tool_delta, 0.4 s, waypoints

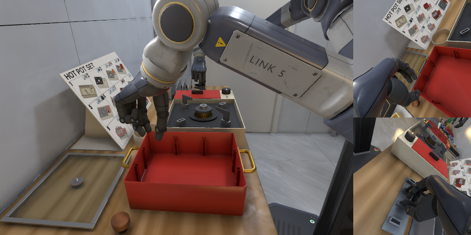R 120 340 1101, 0 100 0, -12 0 -99, 14, tips 15 33 124, 23 61 125, 6 61 125, -10 41 66, -21 39 59. L -62 207 372, 0 100 0, 75 0 -66, 24, tips 15 -27 124, 24 -66 125, 7 -66 125, -10 -40 66, -21 -39 60. Base. Camera 399, -2 43 90, 100 5 0

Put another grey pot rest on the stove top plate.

R500500499500499501491t500504500i500495500m500495500r500500500l501500500 L499500500500500500501t500500500i500501500r500500500l500500500 B500500500
